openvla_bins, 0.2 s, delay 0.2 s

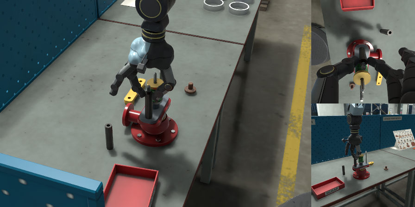R -18 -31 1180, -7 78 62, -94 -26 22, 17, tips 0 -21 175, 30 94 176, 0 19 178, -30 103 173. Camera 881, 1 -79 -61

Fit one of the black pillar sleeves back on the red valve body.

128 125 125 128 128 128 43 128 124 128 128 135 125 128 133 128 128 133 125
